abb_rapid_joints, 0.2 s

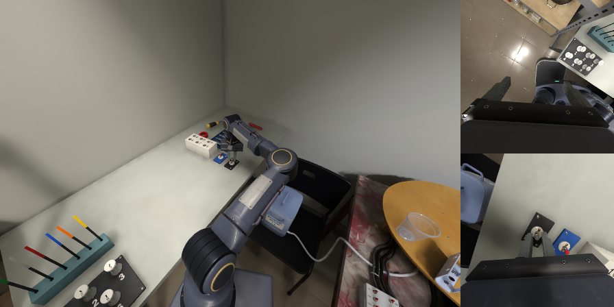R joints -50 -57 -81 75 -72 90 -148, 84 -707 895, 0 1 -100, 99 14 0, 18. L joints -17 7 4 64 -21 115 13, 374 240 1246, 0 0 -100, 0 -100 0, 110. Torso joints 466. Base. Head -80 41. Camera -15 -85 1487, 13 -74 -66, -99 -17 0
T_ROB_R: MoveAbsJ [-50.4,-56.6,-81.2,75.0,-71.9,90.4,-147.7], vmax, fine, tool0;
T_ROB_R: g_MoveTo 18.2;
T_ROB_L: MoveAbsJ [-17.2,6.9,4.0,63.9,-21.2,115.3,13.1], vmax, fine, tool0;
T_ROB_L: g_MoveTo 110.0;
Set_torso [465.8];
Set_base [0.0,0.0,0.0];
Set_head [-80.2,41.3];

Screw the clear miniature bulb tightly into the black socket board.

T_ROB_R: MoveAbsJ [-50.5,-56.5,-81.3,74.9,-71.8,90.5,-147.7], vmax, fine, tool0;
T_ROB_R: g_MoveTo 15.2;
Set_base [0.0,-0.2,0.0];
